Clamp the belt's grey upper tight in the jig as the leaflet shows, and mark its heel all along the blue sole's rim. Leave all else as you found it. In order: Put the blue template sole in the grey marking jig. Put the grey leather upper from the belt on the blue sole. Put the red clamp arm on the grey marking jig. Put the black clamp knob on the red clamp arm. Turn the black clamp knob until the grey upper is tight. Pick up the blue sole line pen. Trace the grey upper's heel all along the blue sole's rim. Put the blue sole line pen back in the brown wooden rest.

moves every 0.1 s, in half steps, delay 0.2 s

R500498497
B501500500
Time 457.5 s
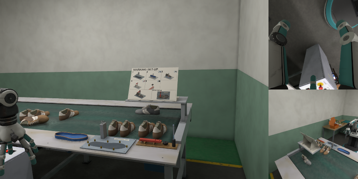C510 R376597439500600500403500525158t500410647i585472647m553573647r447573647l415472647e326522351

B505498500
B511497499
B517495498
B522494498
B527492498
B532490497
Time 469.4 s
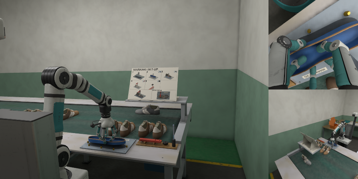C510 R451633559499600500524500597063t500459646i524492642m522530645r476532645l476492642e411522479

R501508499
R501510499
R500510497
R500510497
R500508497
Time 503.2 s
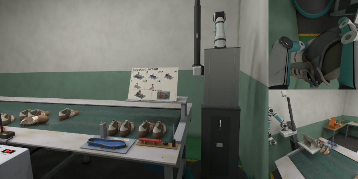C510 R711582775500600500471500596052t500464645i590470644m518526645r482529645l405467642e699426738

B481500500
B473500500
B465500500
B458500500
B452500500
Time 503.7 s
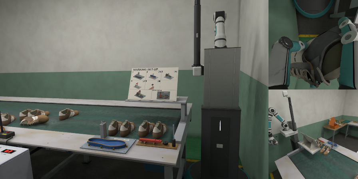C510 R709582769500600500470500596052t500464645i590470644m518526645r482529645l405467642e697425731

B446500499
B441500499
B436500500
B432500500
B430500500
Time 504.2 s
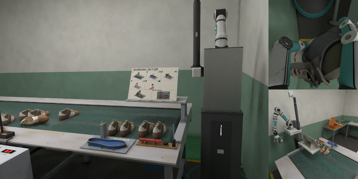C510 R699582740500600500471500596052t500464645i590470644m518526645r482528645l405467642e686425699

B428500500
B427500499
B427500499
Rt501533482m502473489 B428500500
B430500500
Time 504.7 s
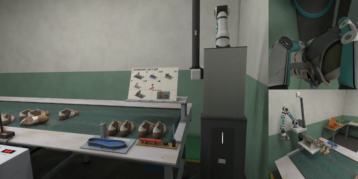C510 R687582704500600500471500596052t500464645i590470644m518526645r482528645l405467642e674426663

B432500500
B436500499
B440500499
B445500500
B451500500
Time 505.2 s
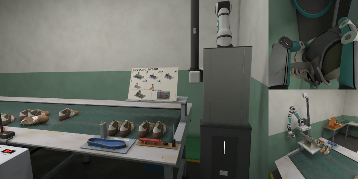C510 R675582670500600500471500596052t500464645i590470644m518526645r482528645l405467642e662426630

B458500500
B464500500
B471500500
Rt501533481l503503502 B479500500
Rt501533481 B488500500
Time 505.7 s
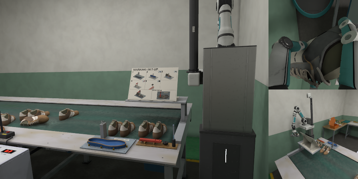C510 R668582649500600500471500596052t500464645i590470644m518526645r482528645l405467642e656426612

Rt501533481
Rt501533482
Rt501533482
Rt501533482
Rt501533481
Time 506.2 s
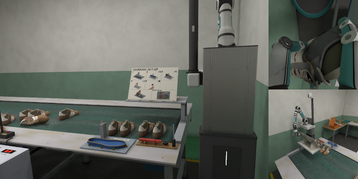C510 R666582644500600500471500596052t500464645i590470644m518526645r482528645l405467642e654426607

Rt501533481
Rt501533482
Rt501533482m501473488
Rt501533482
Rt501533482
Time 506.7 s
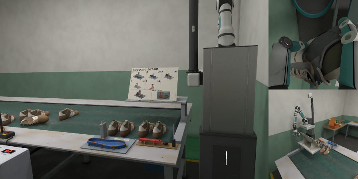C510 R666582644500600500471500596052t500464645i590470644m518526645r482528645l405467642e654426607

Rt501533481
Rt501533481 B497500500
Rt501533482 B490500500
Rt501533482 B481500500
Rt501533482 B471500500
Rt501533481 B461501500
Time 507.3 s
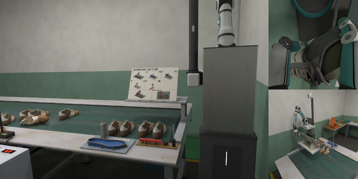C510 R666583642500600500471500596052t500464645i590470644m517526645r482528645l405467642e654426605

Rt501533481 B452501500
Rt501533482 B445501500
Rt501533482 B440500501
Rt501533482 B436501501
Rt501533482 B432501500
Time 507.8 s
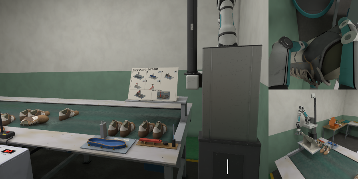C510 R656582616500600500471500596052t500464645i590470644m517526645r482528645l405467642e644425578

Rt501533482 B430501500
Rt502533482 B430500500
Rt502533482 B431501500
Rt502533482 B434501500
Rt502533482 B438501501
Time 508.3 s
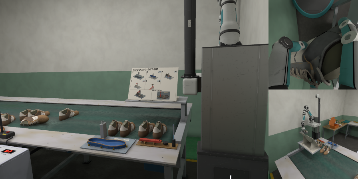C510 R644582581500600500471500596052t500464645i590470644m517526645r482528645l405467642e631426544

Rt502533482 B443500501
Rt502533482 B450501500
Rt502533482 B458501500
Rt502533482m500473488 B466500500
Rt502533482 B475500500
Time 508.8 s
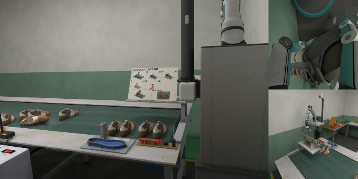C510 R634582554500600500471500596052t500464645i590470644m517526645r482528645l405467642e621426517

Rt502533482 B485500500
Rt502533482
Rt502533482 B499502500
Rt502533482 B499506500
Rt502533482 B497509500
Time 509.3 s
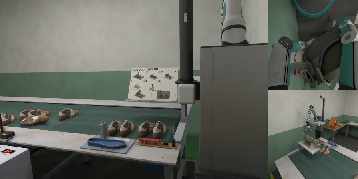C510 R631582547500600500471500596052t500464645i590470644m517526645r481528645l405467642e619426510

Rt502533482 B495513500
Rt502533482 B493516500
Rt502533482 B492520500
Rt502533482 B491523500
Rt502533482 B490526500
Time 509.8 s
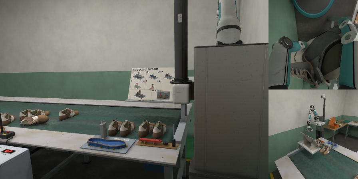C510 R625582547500600500471500596052t500464645i590470644m517526645r481528645l405467642e613426510

Rt502533482 B489529500
Rt502533482 B488532501
Rt502533482 B486534501
Rt502533482 B485537500
Rt502533482 B485540500
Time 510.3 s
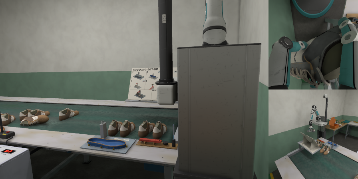C510 R606582547500600500470500596052t500464645i590470644m517526645r481528645l405467642e594426509

Rt502533482 B484543500
Rt502533482 B483545500
Rt502533482 B482547500
Rt502533482 B481548501
Rt502533482 B480550501
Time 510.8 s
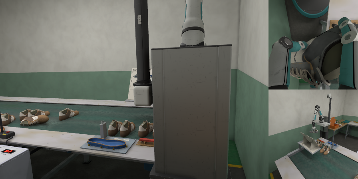C510 R582582546500600500470500596052t500464645i590470644m517526645r481528645l405467642e569426508

Rt502533482 B479552500
Rt502533482 B479553500
Rt502533482 B479554500
Rt502533482 B479555501
Rt502533482 B479555501
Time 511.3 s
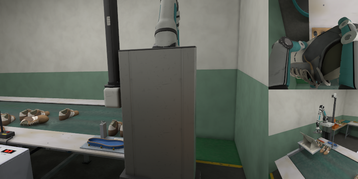C510 R555582545500600500470500595052t500464645i590470644m517526645r481528645l405467642e546426507

Rt502533482 B478556500
Rt502533482 B478556500
Rt502533482 B478556500
Rt502533482 B479555501
Rt502533482 B479555501
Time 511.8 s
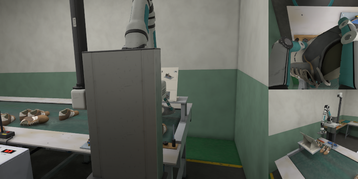C510 R520582543500600500470500595052t500464645i590470644m517526645r481528645l405467642e508426506

Rt502533482 B479554500
Rt502533482 B479554500
Rt502533482 B480552501
Rt502533482 B480551501
Rt502533482 B481549500
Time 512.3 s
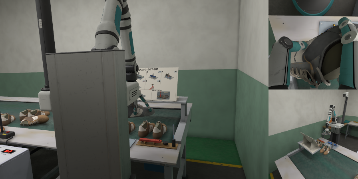C510 R492582542500600500470500595052t500464645i590470644m517526645r481528645l405467642e483426505

Rt502533482 B481548500
Rt502533482 B482545500
Rt502533482 B483543500
Rt502533482 B484541500
Rt502533482 B485539500
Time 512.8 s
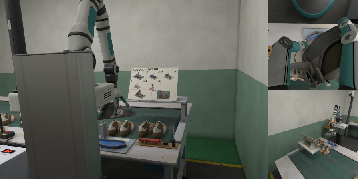C510 R462582541500600500470500595052t500464645i590470644m517526645r481528645l405467642e450426503

Rt502533482 B486536501
Rt502533482 B488533501
Rt502533482 B489530500
Rt502533482 B490527500
Rt502533482 B490524500
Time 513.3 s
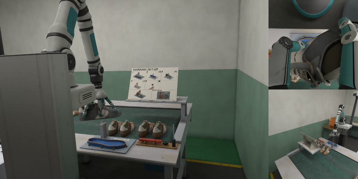C510 R443582540500600500470500595052t500464645i590470644m517526645r481528645l405467642e433426503

Rt502533482 B492520500
Rt502533482 B493517500
Rt502533482 B495514500
Rt502533482 B496510500
Rt502533482 B497507500
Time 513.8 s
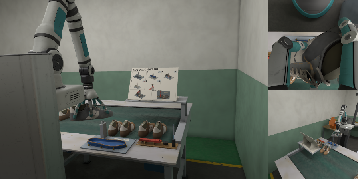C510 R431582539500600500470500595052t500464645i590470644m517526645r481528645l405467642e419426502

Rt502533482
Rt502533482
Rt502533482
Rt502533482
Rt502533482
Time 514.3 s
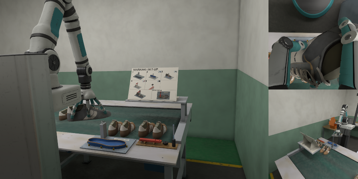C510 R429582539500600500470500595052t500464645i590470644m517526645r481528645l405467642e417426502

Rt502533482
Rt502533482
Rt502533482
Rt502533482
Rt502533482
Rt502533482
R503490500t502533482
R508480506t502533482
R519482518500504500500t502533482
R535516539500512500500t502533482
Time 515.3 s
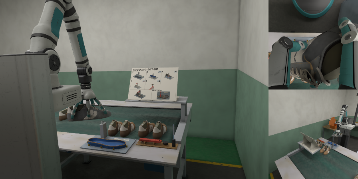C510 R429582539500600500470500595052t500464645i590470644m517526645r481528645l405467642e417425502

R547554555500524500500t502533482
R551580559500534500500t502533482
R547588555500540500500t502533482
R539594546501540499500t502533482
R532596536503540500500t502533482
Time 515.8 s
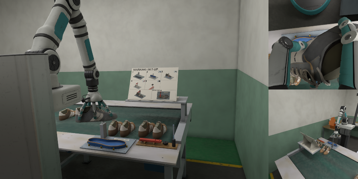C510 R438591551500600500485500599052t500464645i590470645m517526645r481528645l405467642e424434514

R524598527503540500500t502533482
R518592516501538499500t502533482
R510570508501528499500t502533482
R504542502501518499500t502533482
R501516499t502533482
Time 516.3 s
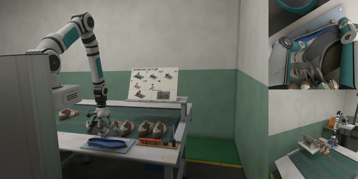C510 R446620560500600500524500597052t500464645i590470645m517526645r481528645l405467642e435461534

Rt502533482
R499494499501500501500t502533482
Rt502533482
R500494497t502533482
Rt502533482
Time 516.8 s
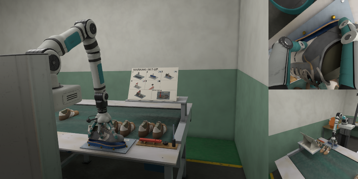C510 R446625561500600500530499596052t500464645i590470645m517526645r481528645l405467642e435464535

Rt502533482
Rt502533482
R500494497t502533482
Rt502533482
R500494497t502533482
R500494497t502533482
Rt502533482
Rt502533482
R500496497t502533482
R500500497t502533482
R499504499t502533482
R500506500t502533482
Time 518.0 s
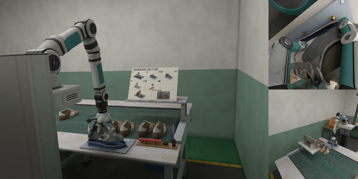C510 R446624561500600501529499596052t500464645i590470645m517526645r481528645l405467642e435463535

R500506497t502533482
R500506497t502533482
R500506497t502533482
R501506499t502533482
R501506499t502532483
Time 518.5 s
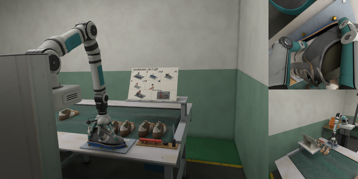C510 R446627561500600501529500596052t500464645i590470645m517526645r481528645l405467642e436466536

R501508499t502532483r492474490l503503502
R500508497500500497500t502532483
R500508497t502533483m501474489
R500510497t502532482l502502501
R501494499500500500500t502532483
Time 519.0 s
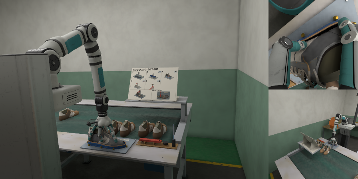C510 R446630561500600501529499596052t500463645i590470645m516526644r479527645l407469643e436468538

R500490497t502533483
R500494497t502534481l503502502
Rt502534481l504502502
Rt502533482m502474490
Rt501533482l503502502
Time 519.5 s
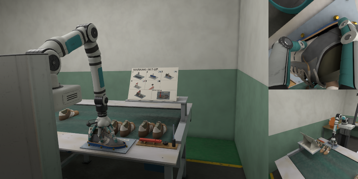C510 R446630561501600501529498596052t500463645i589470645m516526644r478527645l407468643e436469538

Rt501534481l503503502
R500482497t501534481
R500460497t501534482
R500456500t501534481l503502501
R500474497t501534481
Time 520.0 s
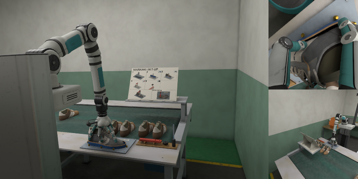C510 R446628561501600501529499596052t500463645i589470645m516526644r478527645l407469643e436466536

R500492497499500501500t501534481
Rt501534481l504503502
Rt501534481
Rt501534481
R500496497499498496500t501534481
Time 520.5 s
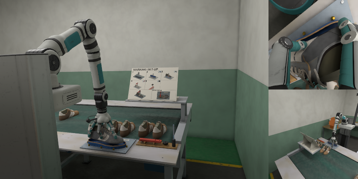C510 R446624561500600501529499596052t500463645i589470645m516526645r478527645l407469643e435463535

R501500499500496492500t501534481
R500504500500496492500t501534481
R500506500t501534481
R500506500t501534481
R500506497t501534481
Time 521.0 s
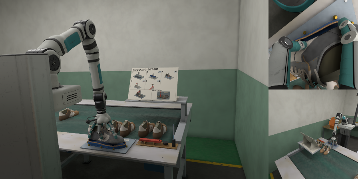C510 R446626561505600500527498596052t500463645i589470645m516526645r478527645l407469643e434464536

R500506497t501534481
R500506497t501534481
R500506497t501534481
R500506497t501534481
R500506497
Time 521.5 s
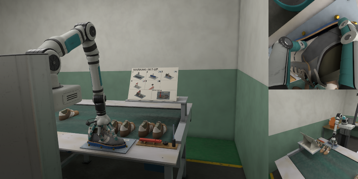C510 R446629561505600500527498596052t500463645i589470645m516526645r478527645l407469643e434467538

R500506497t501534481
R499508499
R499508499t501534481r495475490l503502502
R500494497t501533482m503474489
hold
